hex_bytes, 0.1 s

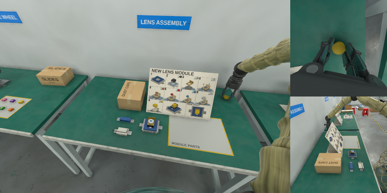R 622 632 742, -1 100 0, 77 1 -64, 36. Base. Camera 667, 0 65 76, 100 0 0

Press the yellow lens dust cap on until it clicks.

7B381E6FE7FA8087F1FD5800800800
